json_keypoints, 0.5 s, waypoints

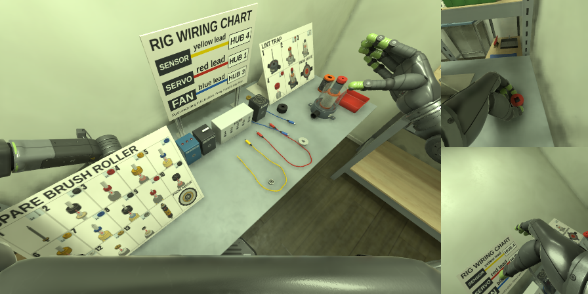R 411 -298 438, 46 89 0, 82 -42 39, 96, tips 15 -12 123, 21 106 124, 4 106 125, -13 107 122, -28 104 102. L 352 512 16, 29 42 -86, 82 -57 0, 17, tips 15 -25 125, 15 -69 126, 6 -44 74, -10 -40 66, -21 -39 59. Base. Head 0 54. Camera 64 0 620, 58 0 -81, 0 -100 0
{"right": {"points": [355.5, -404.2, 438.2, 363.1, -273.1, 415.2, 458.0, -321.9, 460.7], "thumb": [15.0, -12.0, 123.1], "index": [21.1, 105.6, 124.2], "middle": [4.0, 106.2, 125.3], "ring": [-12.5, 106.7, 121.6], "little": [-28.1, 104.4, 102.2]}, "left": {"points": [317.2, 461.0, 119.4, 367.2, 501.4, 16.4, 337.0, 522.3, 16.5], "thumb": [15.0, -24.5, 125.3], "index": [14.8, -68.7, 126.1], "middle": [6.4, -43.7, 74.0], "ring": [-9.6, -40.3, 65.6], "little": [-21.5, -39.4, 59.4]}, "base": [0.0, 0.0, 0.000], "head": [0.001, 0.949]}

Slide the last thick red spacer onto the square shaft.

{"right": {"points": [355.8, -404.0, 438.1, 363.4, -272.9, 415.1, 458.2, -321.7, 460.7], "thumb": [14.9, -11.9, 123.1]}, "left": {"points": [317.4, 461.2, 119.0, 361.0, 506.0, 16.0, 343.6, 518.0, 16.1], "thumb": [16.2, -36.7, 122.2], "index": [16.7, -57.9, 123.0], "middle": [6.4, -43.8, 68.8], "ring": [-9.6, -40.3, 60.5], "little": [-20.9, -39.4, 54.7]}, "base": [0.0, -0.1, 0.000], "head": [-0.002, 0.947]}
